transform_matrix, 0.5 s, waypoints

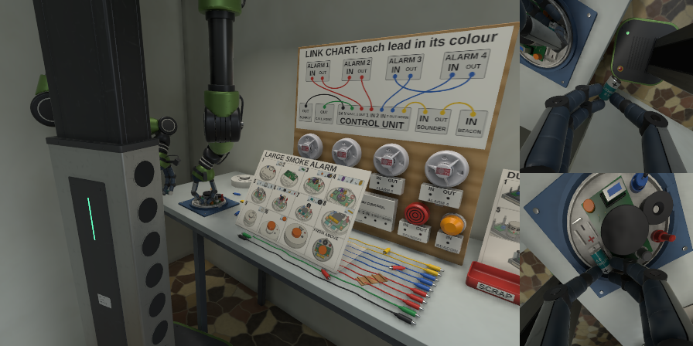R 322 9 43, 6 0 -100, 69 -72 4, 8, tips 0 -14 145, 12 13 147, -12 9 145. L 201 104 112, 12 -6 -99, -99 -7 -12, 7, tips 0 13 145, 12 -14 147, -12 -8 145. Base. Camera -607 -623 474, 89 37 -27, 39 -92 1
right matrix: 0.723 0.688 0.058 0.322 0.689 -0.724 -0.001 0.009 0.041 0.041 -0.998 0.043; gripper: 0.008; thumb: 0.000 -0.014 0.145; index: 0.012 0.013 0.147; middle: -0.012 0.009 0.145
left matrix: 0.058 -0.991 0.124 0.201 -0.996 -0.066 -0.060 0.104 0.068 -0.120 -0.990 0.112; gripper: 0.007; thumb: 0.000 0.013 0.145; index: 0.012 -0.014 0.147; middle: -0.012 -0.008 0.145
base: 0.000 0.000 0.000

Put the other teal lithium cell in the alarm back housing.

right matrix: 0.724 0.688 0.058 0.321 0.689 -0.725 -0.001 0.010 0.041 0.041 -0.998 0.036; gripper: 0.000; thumb: 0.000 -0.010 0.144; index: 0.012 0.007 0.146; middle: -0.012 0.010 0.146
left matrix: 0.058 -0.990 0.125 0.201 -0.996 -0.065 -0.060 0.104 0.068 -0.121 -0.990 0.112; gripper: 0.000; thumb: 0.000 0.009 0.144; index: 0.012 -0.006 0.144
